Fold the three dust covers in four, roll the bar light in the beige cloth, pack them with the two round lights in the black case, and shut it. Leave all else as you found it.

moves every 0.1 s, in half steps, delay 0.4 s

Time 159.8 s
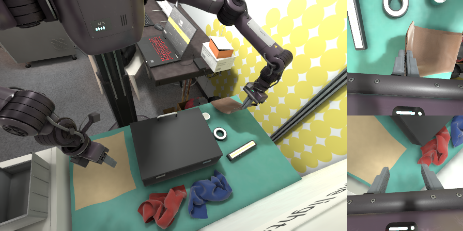C555 R451646303527596502591475468061e363552315 L603676391479597487464505593003e561576439

hold
hold
hold
hold
hold
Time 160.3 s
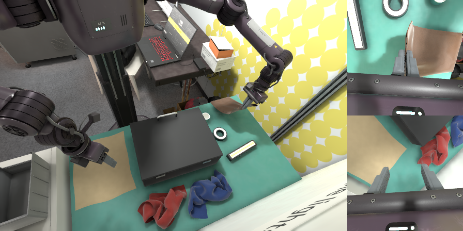C555 R451646303527596502591475468061e363552315 L603676391479597487464505593003e561576439

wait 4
R498504500 L496496502
R498510500e506512498 Le502504500
R496516502e506518498 L496496500
R496522502e504526498 Le502514504
R498528500e506530498 Le502518506
R498532502e506536498 L496496502e502522508
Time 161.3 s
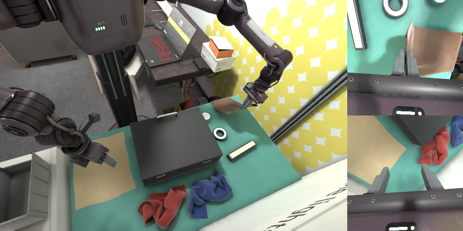C555 R451646303527596502591475468061e363552315 L603676391479597487464505593003e561576439

R498532502e504536498 Le502522506
R496536500e504538498 Le500522504
R496540500e506540498 Le502524504
R498540500e506540498 Le502526504
R498538502e506540498 Le500526502
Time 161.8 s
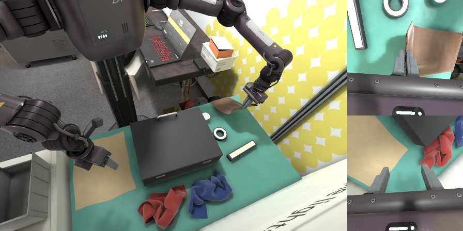C555 R451654303527596502591475467061e363560315 L603676391479597487464505593003e563580443

R498536502e504538498 Le500524500
R496532500e504536498 Le500524498
R496528500e504530498 Le500520496
R498524502e504524496 L496500502e500516496
R498520502e506520498 Le500514494
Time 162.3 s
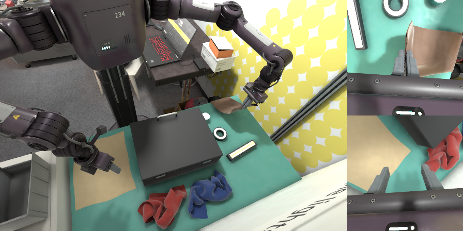C555 R451665303527596502591475468061e363571315 L603676391479597487464505593003e563586446

R498514500e506516498
R498506500
hold
hold
hold
